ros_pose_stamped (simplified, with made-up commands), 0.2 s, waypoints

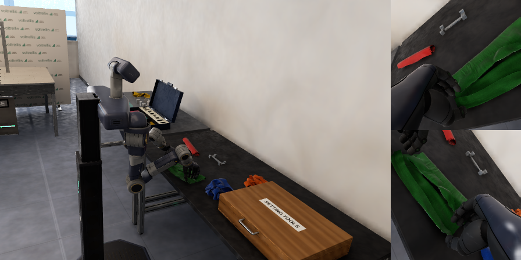R 417 -129 891, 0 0 -100, 81 59 0, 26, tips 15 27 124, 21 67 125, 4 68 125, -13 68 121, -28 70 109. L 376 66 898, 0 0 -100, -96 -27 0, 29, tips 15 -25 125, 21 -68 125, 4 -69 125, -12 -70 122, -28 -72 109. Base. Camera -312 -1577 1799, 43 83 -35, 90 -43 8
right_pose: {position: {x: 0.4169, y: -0.1295, z: 0.8912}, orientation: {x: 0.453, y: 0.892, z: 0.002, w: 0.000}}
right_gripper: {position: 0.0255}
right_thumb: {thumb_x: 0.0149, thumb_y: 0.0267, thumb_z: 0.1244}
right_index: {index_x: 0.0209, index_y: 0.0667, index_z: 0.1251}
right_middle: {middle_x: 0.0041, middle_y: 0.0678, middle_z: 0.1251}
right_ring: {ring_x: -0.0127, ring_y: 0.0676, ring_z: 0.1214}
right_little: {little_x: -0.0279, little_y: 0.0699, little_z: 0.1094}
left_pose: {position: {x: 0.3761, y: 0.0664, z: 0.8981}, orientation: {x: 0.798, y: -0.603, z: 0.000, w: 0.001}}
left_gripper: {position: 0.0291}
left_thumb: {thumb_x: 0.0151, thumb_y: -0.0248, thumb_z: 0.1246}
left_index: {index_x: 0.0209, index_y: -0.0684, index_z: 0.1250}
left_middle: {middle_x: 0.0040, middle_y: -0.0694, middle_z: 0.1252}
left_ring: {ring_x: -0.0124, ring_y: -0.0697, ring_z: 0.1218}
left_little: {little_x: -0.0278, little_y: -0.0717, little_z: 0.1094}
base: {forward: 0.0000, left: 0.0000, turn_left: 0.000}

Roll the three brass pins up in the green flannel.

right_pose: {position: {x: 0.4169, y: -0.1298, z: 0.8822}, orientation: {x: 0.452, y: 0.892, z: 0.001, w: 0.000}}
right_gripper: {position: 0.0260}
right_thumb: {thumb_x: 0.0151, thumb_y: 0.0264, thumb_z: 0.1244}
right_index: {index_x: 0.0209, index_y: 0.0675, index_z: 0.1253}
right_middle: {middle_x: 0.0036, middle_y: 0.0676, middle_z: 0.1252}
right_ring: {ring_x: -0.0127, ring_y: 0.0675, ring_z: 0.1214}
right_little: {little_x: -0.0278, little_y: 0.0701, little_z: 0.1095}
left_pose: {position: {x: 0.3759, y: 0.0674, z: 0.8867}, orientation: {x: 0.791, y: -0.612, z: -0.002, w: -0.001}}
left_gripper: {position: 0.0292}
left_thumb: {thumb_x: 0.0151, thumb_y: -0.0240, thumb_z: 0.1240}
left_index: {index_x: 0.0208, index_y: -0.0686, index_z: 0.1250}
left_middle: {middle_x: 0.0040, middle_y: -0.0691, middle_z: 0.1256}
left_little: {little_x: -0.0277, little_y: -0.0716, little_z: 0.1094}
base: {forward: 0.0000, left: 0.0001, turn_left: 0.000}
